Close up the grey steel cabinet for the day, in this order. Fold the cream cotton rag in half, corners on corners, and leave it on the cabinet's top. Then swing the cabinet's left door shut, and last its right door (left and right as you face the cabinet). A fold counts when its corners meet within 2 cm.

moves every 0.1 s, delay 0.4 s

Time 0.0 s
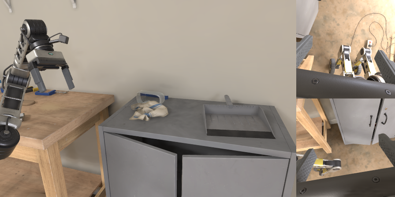C519 R421558318528556578595495470110e382587242 L425548420535587466460481410110e362549469

hold
R500498500 L500498500
R500493500e500493500 L500494500e500493500
R500487500e500487500 L500487500e500487500
R500482500e500482500 L500481500e500482500
R500477500e501478501 L500477500e500478498
R500476500e501477501 L500476500e500477498
R500479500e500479500 L500479500e500479500
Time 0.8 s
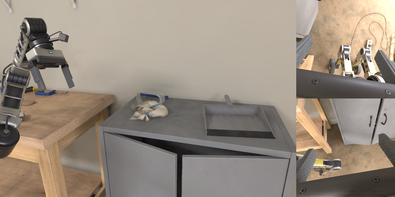C519 R421555318528556578595495470110e382584242 L425545420535587466460481410110e362546469

R500479500e500479500 L500479500e500479500
R500479500e500479500 L500479500e500479500
R500479500e500479500 L500479500e500479500
R500480500e500480500 L500480500e500480501
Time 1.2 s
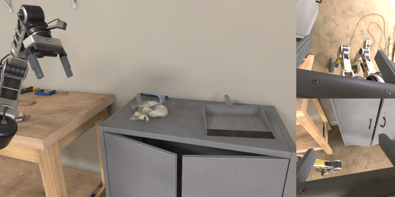C519 R421544318527556578595495470110e383575242 L425534420535587466460481410110e362537469

R500480500e500480500 L500480500e500480501
R500479500e500479500 L500479500e500479500
R500478500e500478500 L500479500e500479500
R500479500e500479500 L500479500e500479500
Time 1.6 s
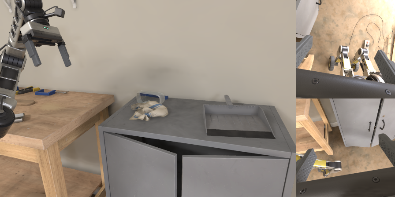C519 R421536318528556578595495470110e383565242 L425526420535587466460481410110e362527469

R500480500e500480500 L500480500e500480501
R500481500e499480499 L500481500e500480501
R500483500e498482499 L500483500e500482502
R500489500e498487499 L500488500e500487502
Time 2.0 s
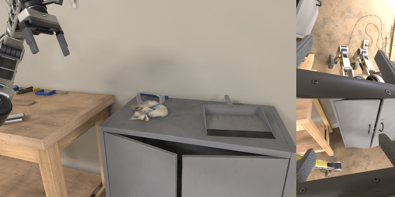C519 R421527318528556578595495470110e383556242 L425517420535587466460481410110e363518469

R500495500 Le500494501
hold
hold
L500499500
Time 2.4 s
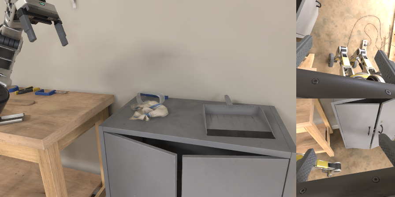C519 R421520318528556578595495470110e382549242 L425510420535587466460481410110e363511469

hold
L502501501500499500490
L516514511502491498500
L531529524504482497482
L539536530505477496500
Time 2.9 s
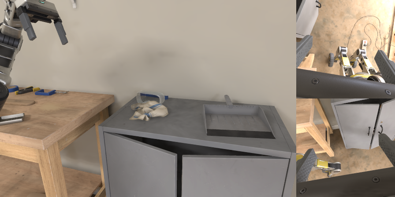C519 R421519318528556578595495470110e382548242 L425509420535587466460481410110e363511469

L540537531505476496490
L539536531505475495500
L539536531505475495490
L539537532506476496500e513497501
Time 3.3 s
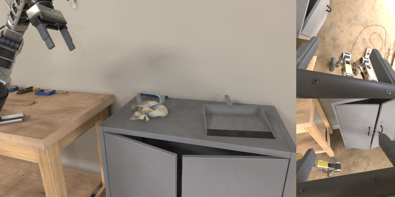C519 R421519318528556578595495470110e382548242 L436520428545587479481487403090e362513471

L539537532506476496490e520496502
L539537531505475495500e523490498
L538536531505475495490
L537536531505476495500
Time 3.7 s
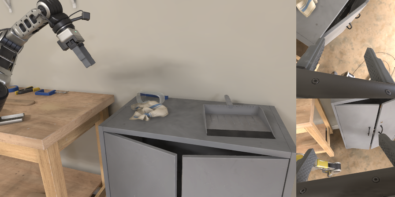C519 R421519318528556578595495470110e382548242 L453536441553585504516494401070e364513471

L537537532505476495490
L537537531506476495500
L537536530506476495490
L534534529505477496500
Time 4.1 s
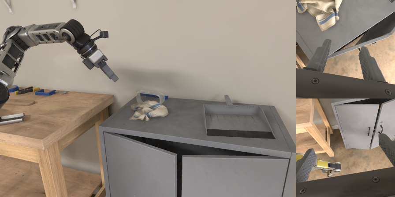C519 R421519318528556578595495470110e382548242 L472554455552579532553499415040e376508469

L532531527504478496500e549525499
L523524520503484496500e536529502
L510513510502492498500e516517502
hold
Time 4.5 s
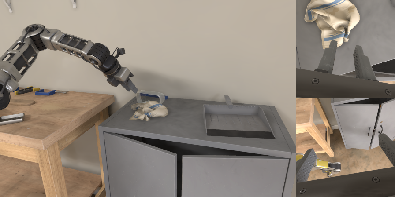C519 R421519318528556578595495470110e382548242 L486567466543574552576501435030e398509466

L500498500
hold
L503509500500497500500
L508523500500492500500
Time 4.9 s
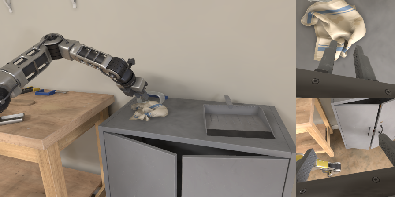C519 R421519318528556578595495470110e382548242 L492573471537571560585500447030e407517466

L512534499500489500500
L512538499500489500500
L509530499500492500500
L504514499
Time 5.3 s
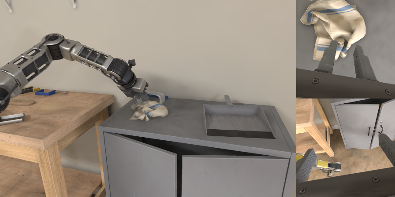C519 R421519318528556578595495470110e382548242 L494580471532571563589500454030e412517464

L501503499499499499500
hold
L500500500500500500500
hold
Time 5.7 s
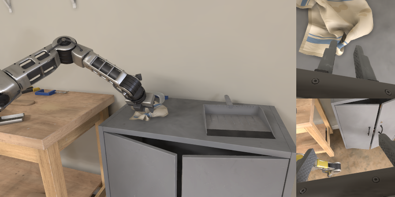C519 R421519318528556578595495470110e382548242 L497590471526570566593501463030e422520458

L500508501
L500523503
L500529504
L500523502
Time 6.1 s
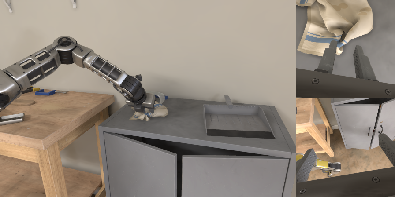C519 R421519318528556578595495470110e382548242 L497590471526571566593500463030e422520458

L500512500
L500505499
L500505500
hold
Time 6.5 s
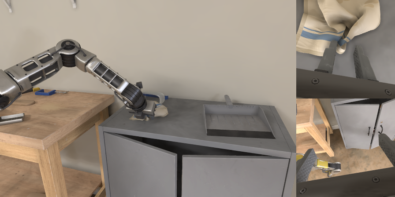C519 R421519318528556578595495470110e382548242 L497600472526570566593500463030e425523457

hold
L497505501498500500488
L495504502498500500478
L493504502
L495504502499500500495
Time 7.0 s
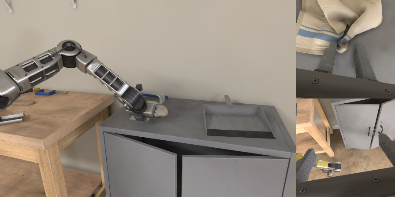C519 R420519318528556578595495470110e382548242 L497600472526570567593500463030e425524456

L494504503
L495504503
hold
hold
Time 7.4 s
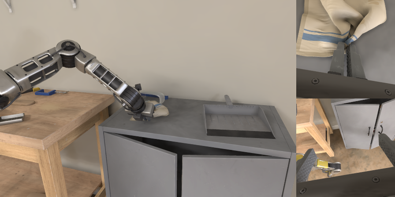C519 R421519318528556578595495470110e382548242 L496600472526570566593500463002e423524458

L498504501
hold
hold
hold
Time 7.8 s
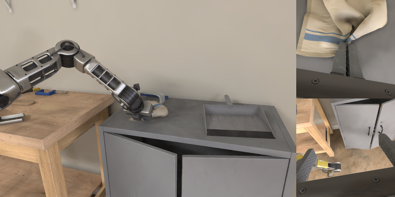C519 R421519318528556578595495470110e382548242 L495600473527570566593499463002e423524459

L502490497
L505476493
L509468490
L512470489500501500500
L522478487500505500500
L531487485500510500500
L536497484501513500500
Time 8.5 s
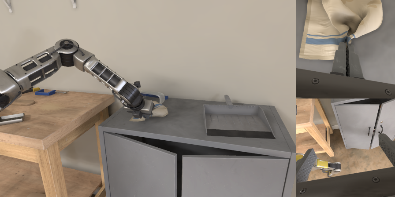C519 R421519318528556578595495470110e382548242 L496593471526571565593500463002e422520458

L539503484500514500500
L539506483500514500500
L538506482500513499500
L538506481500513499500
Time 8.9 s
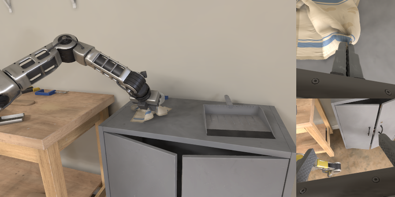C519 R421519318528556578595495470110e382548242 L506585465532571563589500454002e427518451

L535508482500512499500
L522513488500508500500
L508517495500504500533
L501512500
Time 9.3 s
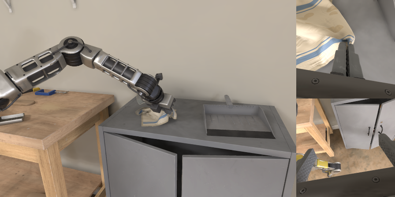C519 R421519318528556578595495470110e382548242 L523587457544571556578500438002e435522442

L500505501
L500501501500501500500
hold
L499500500
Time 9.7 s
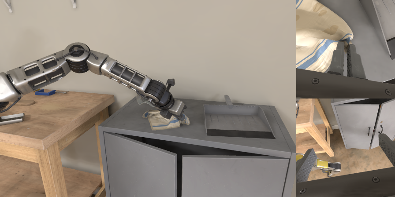C519 R421519318528556578595495470110e382548242 L531593452549571551572500430035e439526439

hold
hold
hold
L496483496
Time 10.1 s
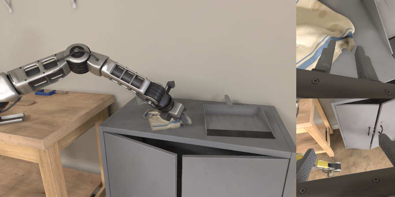C519 R421519318528556578595495470110e382548242 L531594452550571550571500430035e439526439

L490467494500499500500
L478467502500497500500e480481518
L468478515500494500503
L461490526500492500500
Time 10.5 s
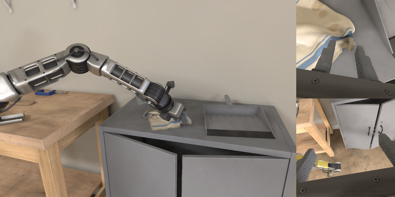C519 R421519318527556578595495470110e382548242 L530591452550571550571500430035e438524439

L458498530500491500500
L457502532500490500500
L457502533500490500500
L457502533500490501500
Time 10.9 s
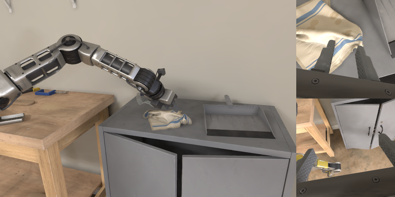C519 R421519318527556578595495470110e382548242 L518581457546570554576500435038e428517450

L459502530500491501500
L475502518500495500503
L491502507500498500500
hold
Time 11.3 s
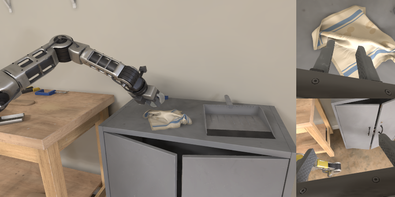C519 R421519318527556578595495470110e382548242 L499581471538571560584500446038e414520463

hold
hold
hold
hold
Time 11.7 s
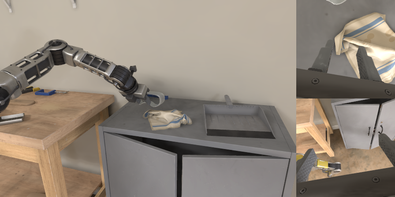C519 R421519318527556578595495470110e382548242 L493582476535571561587500450041e409523468

L501519506500500500491
L501537511
L500538510
L500525503
L500512499
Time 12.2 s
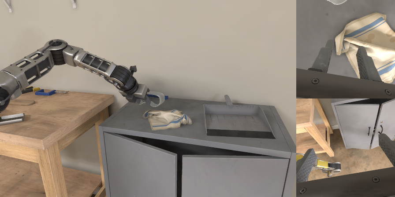C519 R421519318528556578595495470110e382548242 L493584477535571561587500450041e410524468

hold
hold
L500499500500500500488
hold
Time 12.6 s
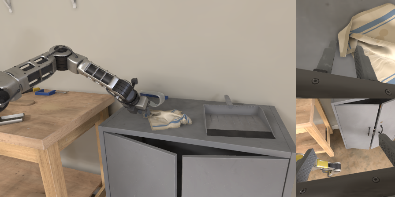C519 R421519318528556578595495470110e382548242 L493596479535571561587500451032e412529469

L500499500500500500489
hold
hold
L500500500500500500495
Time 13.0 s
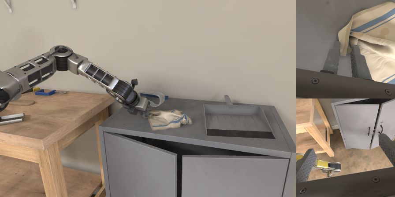C519 R421519318528556578595495470110e382548242 L493596479535571561587500451020e412529469

hold
hold
hold
hold
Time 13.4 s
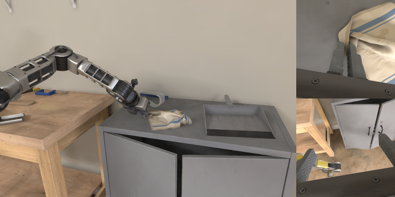C519 R421519318528556578595495470110e382548242 L493596479535571561587500450002e412529469

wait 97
L496495509500504500500e488496505
L492491518500509500500e478488507
L488491523500511500500e473482506
R500500500 L484494526500512500500e472478503
L481497528500514501500
L478501530500514501500
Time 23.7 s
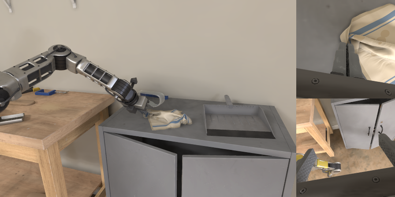C519 R421519318528556578595495470110e382548242 L492594483539571559583500445002e407526470

L477504529500513500500
L477506528500513500500
L477506528500513500500
L477505528500513500500
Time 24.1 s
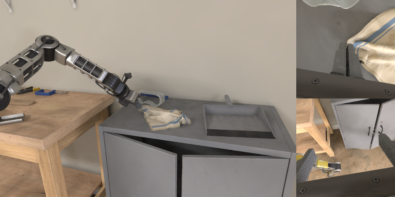C519 R421519318527556578595495470110e382548242 L483593497551571549569500428002e395516471

L480504524500512500500
L488502514
hold
hold
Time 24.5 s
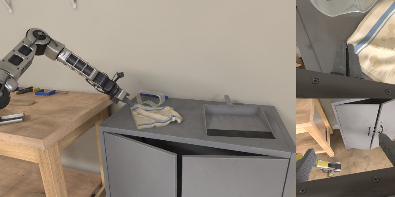C519 R421519318527556578595495470110e382548242 L475595508559571539556500417002e388511470

hold
hold
hold
Le496504503
Le492507505
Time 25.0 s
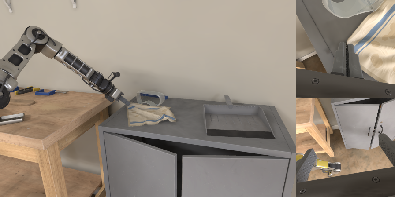C519 R421519318528556578595495470110e382548242 L472596511561571536551499414002e388510469

Le491508506
Le490509506
Le489511507
Le488512507
Le488515508
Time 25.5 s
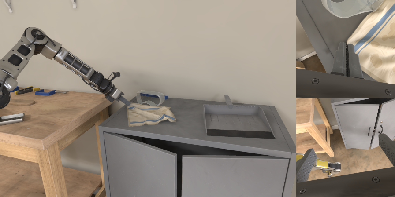C519 R421519318528556578595495470110e382548242 L472596511561571536551499414002e385512471

L500499500501501500500e488515507
L501487495500502500500e489502501
L502468488500503500500e488488495
L503458481500504500500
